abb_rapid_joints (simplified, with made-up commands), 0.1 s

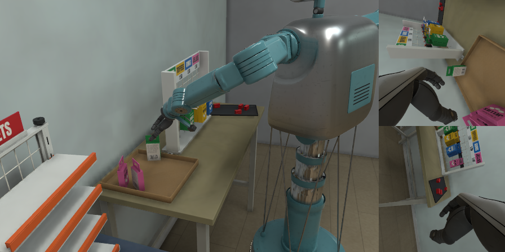R joints 39 101 -81 120 -37 -6 71, 358 -438 152, 44 -28 -85, 59 80 4, 24, tips 15 20 124, 15 74 126, 6 43 74. L joints 83 122 -111 111 -45 11 67, 294 600 209, 43 50 -75, -75 67 1, 67, tips 15 -6 125, 24 -88 126, 7 -88 126. Torso joints 375. Base. Camera -626 1159 703, 72 -57 -40, -63 -78 -4
T_ROB_R: MoveAbsJ [39.4,100.8,-81.3,120.5,-37.3,-6.3,70.6], v10, fine, tool0;
T_ROB_R: g_MoveTo 24.2;
T_ROB_R: Set_thumb [15.2,19.5,124.5];
T_ROB_R: Set_index [15.1,74.1,125.6];
T_ROB_R: Set_middle [6.1,43.4,74.2];
T_ROB_L: MoveAbsJ [82.8,122.1,-110.9,111.3,-44.9,10.8,67.0], v10, fine, tool0;
T_ROB_L: g_MoveTo 67.0;
T_ROB_L: Set_thumb [15.1,-6.0,124.7];
T_ROB_L: Set_index [24.0,-87.8,125.7];
T_ROB_L: Set_middle [6.6,-88.1,125.5];
Set_torso [375.2];
Set_base [0.0,0.0,0.0];

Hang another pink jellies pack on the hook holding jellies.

T_ROB_R: Set_thumb [15.7,19.1,124.4];
T_ROB_R: Set_index [15.1,74.2,125.6];
T_ROB_R: Set_middle [6.0,43.3,74.2];
T_ROB_L: MoveAbsJ [75.7,118.6,-108.2,108.3,-41.2,3.8,73.8], v300, fine, tool0;
T_ROB_L: g_MoveTo 67.4;
T_ROB_L: Set_thumb [15.2,-5.6,124.7];
T_ROB_L: Set_index [24.0,-87.6,125.7];
T_ROB_L: Set_middle [6.6,-88.6,125.5];
